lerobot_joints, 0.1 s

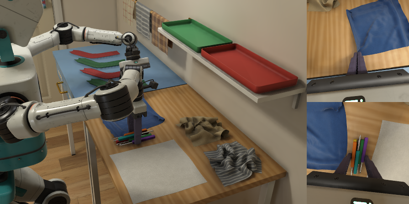R joints 111 33 -111 103 -74 78 63, 448 -137 796, 0 0 -100, 3 -100 0, 50. L joints 95 35 -98 68 -60 73 -62, 579 143 799, 1 -46 -89, -100 0 -1, 2. Torso joints 197. Base. Camera 96 -1138 1554, 34 80 -50, 92 -39 0
{"right_j1.pos": 111.3, "right_j2.pos": 32.9, "right_j3.pos": -111.1, "right_j4.pos": 102.6, "right_j5.pos": -74.3, "right_j6.pos": 77.8, "right_j7.pos": 63.2, "right_grip.pos": 39, "left_j1.pos": 95.2, "left_j2.pos": 35.4, "left_j3.pos": -98.2, "left_j4.pos": 68.0, "left_j5.pos": -60.2, "left_j6.pos": 72.6, "left_j7.pos": -62.4, "left_grip.pos": 2, "t1.pos": 197.5, "forward.pos": 0.0, "left.pos": 0.0, "turn_left.pos": 0.0}

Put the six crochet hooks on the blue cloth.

{"right_j1.pos": 112.0, "right_j2.pos": 32.7, "right_j3.pos": -111.9, "right_j4.pos": 102.6, "right_j5.pos": -73.7, "right_j6.pos": 77.3, "right_j7.pos": 63.0, "right_grip.pos": 36, "left_j1.pos": 95.2, "left_j2.pos": 35.4, "left_j3.pos": -98.1, "left_j4.pos": 68.0, "left_j5.pos": -60.1, "left_j6.pos": 72.6, "left_j7.pos": -62.4, "left_grip.pos": 3, "t1.pos": 197.1, "forward.pos": -0.1, "left.pos": 0.0, "turn_left.pos": 0.0}
